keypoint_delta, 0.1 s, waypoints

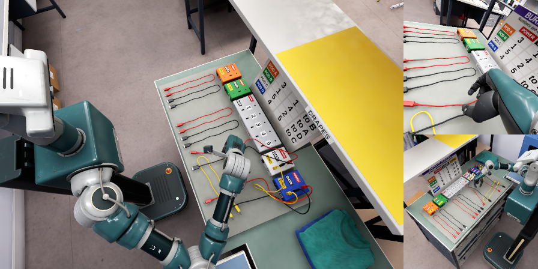R 59 776 253, -24 97 10, 40 0 92, 11, tips 15 28 124, 15 65 125, 6 43 74, -10 40 66, -21 39 59. Base. Camera 1723, -5 92 38, 100 5 0

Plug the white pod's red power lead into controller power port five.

R475555509436470496424470508t500500500i500501500m500500500r500500499l500500500 B500500500
